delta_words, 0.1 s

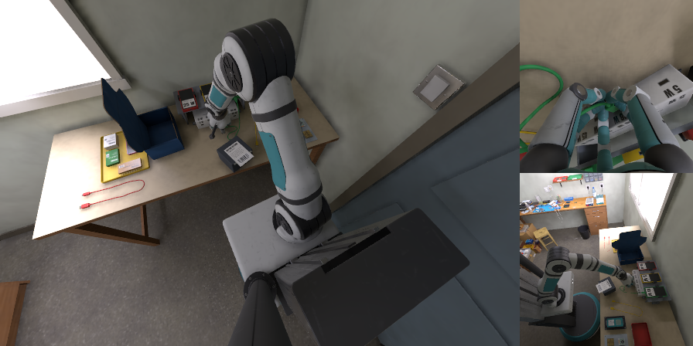R -204 683 641, -17 89 42, -31 -45 84, 18, tips 0 -15 145, 10 -3 142, 15 10 145, -15 10 145, -9 -3 143. Base. Camera 1558, 0 89 46, 100 0 0

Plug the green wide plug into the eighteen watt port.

R right 1 near 1 ccw 1 tipright 1 open 30t500484502i521493504m507515501r493515501l479493504 B500500500
